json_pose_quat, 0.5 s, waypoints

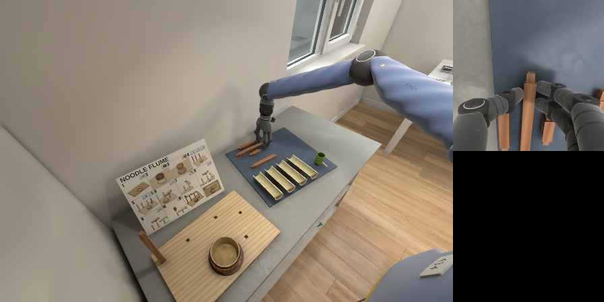R 929 -451 815, 1 8 -100, -99 14 1, 18, tips 0 -19 177, 15 21 178, -15 21 178. Base. Camera 279 275 1678, 59 -41 -69, -62 -78 -7
{"arm": {"position": [0.929, -0.451, 0.815], "rotation": [0.029, -0.654, 0.756, 0.029], "gripper": 0.018, "thumb": [0.000, -0.019, 0.177], "index": [0.015, 0.021, 0.178], "middle": [-0.015, 0.021, 0.178]}, "base": [0.000, 0.000, 0.000]}

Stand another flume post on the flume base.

{"arm": {"position": [0.930, -0.451, 0.821], "gripper": 0.000, "thumb": [0.000, -0.003, 0.170], "index": [0.015, 0.009, 0.174], "middle": [-0.015, 0.010, 0.174]}}
